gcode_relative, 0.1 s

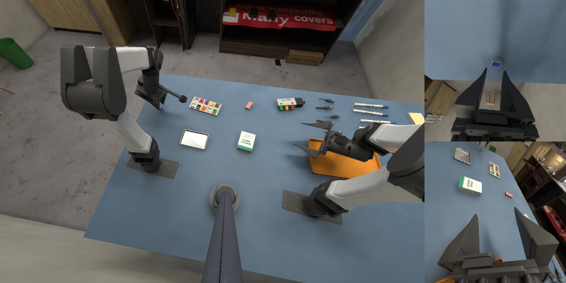R 272 -211 910, 34 87 -35, 78 -6 62, 75. L 316 366 840, 6 34 -94, -99 17 -1, 33. Camera -98 17 1426, 45 12 -88, 26 -97 0

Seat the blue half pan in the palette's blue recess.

T2 G91 G1 X-0.5 Y-0.1 Z-4.9 A-0.1 B0.3 C0.1 S33.2
